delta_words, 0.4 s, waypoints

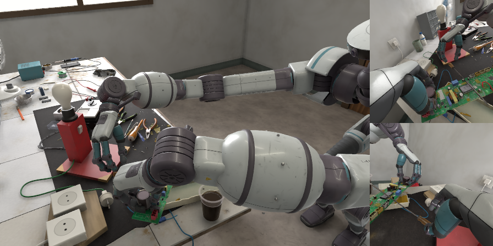R -233 540 632, 25 92 -32, -35 -22 -91, 40, tips 21 28 153, 30 88 154, 6 89 155. L -118 509 452, 7 97 22, 98 -2 -22, 25, tips 20 -33 153, 31 -78 154, 5 -79 154. Camera 603, -1 53 85, 100 2 0

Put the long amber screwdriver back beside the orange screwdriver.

R right 11 down 38 near 10 ccw 1 open 1t500499499i500500500m500499500 L up 1 tipaway 0 close 15t504469490i499519493m501512495
